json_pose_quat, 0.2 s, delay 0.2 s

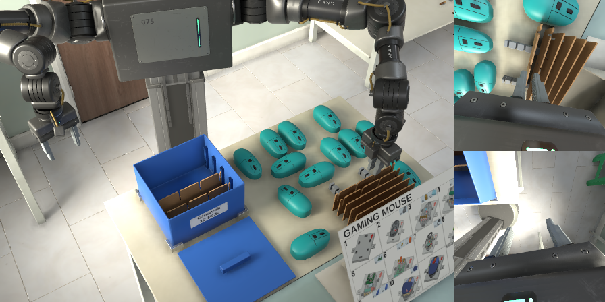R 400 -330 1105, 0 0 -100, 53 -85 0, 68. L 497 529 938, -1 0 -100, 93 36 -1, 13. Base. Camera 1390 -48 2078, -67 11 -73, 18 98 -2
{"right": {"position": [0.400, -0.330, 1.105], "rotation": [0.000, 0.962, 0.275, 0.001], "gripper": 0.068}, "left": {"position": [0.497, 0.529, 0.938], "rotation": [0.002, -0.566, -0.825, 0.002], "gripper": 0.013}, "base": [0.000, 0.000, 0.000]}

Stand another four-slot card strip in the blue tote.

{"right": {"position": [0.399, -0.330, 1.105]}, "left": {"position": [0.497, 0.529, 0.907], "rotation": [0.002, -0.566, -0.824, 0.002]}}
